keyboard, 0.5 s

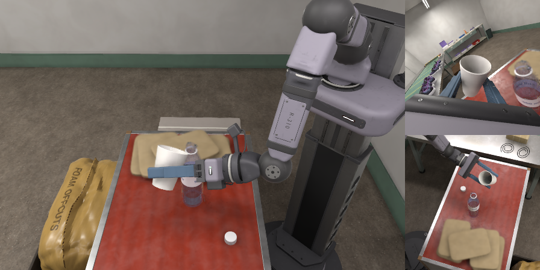R -102 582 569, -93 29 22, 36 62 70, 59. Camera 805, 0 63 77, 100 0 0

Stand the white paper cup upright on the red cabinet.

> a19 f15 s36 i18 q3 l9 x1
